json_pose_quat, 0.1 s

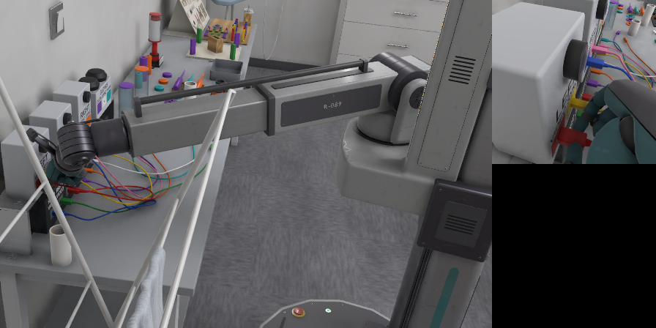R 759 414 152, 48 19 -85, 18 -98 -12, 0, tips 15 36 104, 19 62 104, 7 33 70, -7 29 64, -17 31 56. Base. Camera 51 1366 874, 22 -85 -48, -95 -30 10
{"arm": {"position": [0.759, 0.414, 0.152], "rotation": [0.080, -0.960, -0.073, -0.259], "gripper": 0.000, "thumb": [0.015, 0.036, 0.104], "index": [0.019, 0.062, 0.104], "middle": [0.007, 0.033, 0.070], "ring": [-0.007, 0.029, 0.064], "little": [-0.017, 0.031, 0.056]}, "base": [0.000, 0.000, 0.000]}

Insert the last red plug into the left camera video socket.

{"arm": {"rotation": [0.079, -0.960, -0.074, -0.257], "thumb": [0.015, 0.035, 0.103], "index": [0.019, 0.062, 0.103], "middle": [0.007, 0.033, 0.069], "ring": [-0.007, 0.029, 0.063], "little": [-0.018, 0.031, 0.056]}}
